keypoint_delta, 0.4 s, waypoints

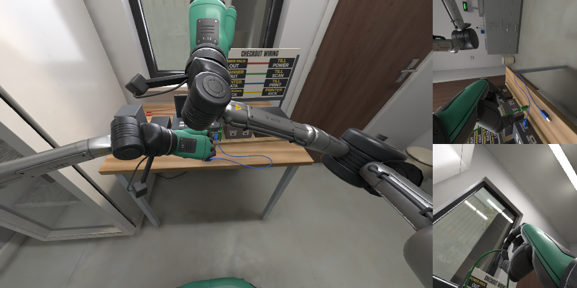R -21 35 394, 5 23 97, 0 -97 23, 0, tips 18 39 107, 20 52 109, 7 45 63, -10 43 56, -22 42 51. L -37 315 320, 12 67 73, -99 -1 16, 17, tips 15 -24 124, 15 -69 125, 6 -44 74, -10 -40 66, -22 -39 60. Base. Head -6 34. Camera 1292, 1 67 74, 100 -1 0

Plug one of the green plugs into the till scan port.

R503499500500502498500502499t501510494i501490493m500500500r500500500l500500500 L511494501499496502500495503t500500500i500500500m500500500r500500500l501500501 B500500500
